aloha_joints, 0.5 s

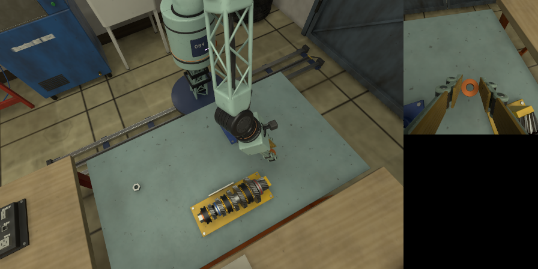R joints 15 53 105 67 35 40, 850 -32 834, 23 48 -85, 90 -43 1, 42. Torso joints 153. Camera 1006 -376 1618, -42 14 -90, 45 89 -7
[0.255, 0.921, 1.829, 1.162, 0.602, 0.704, 0.24, 0.153]

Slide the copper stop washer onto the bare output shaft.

[0.285, 0.736, 1.921, 1.015, 0.667, 0.844, 0.18, 0.153]
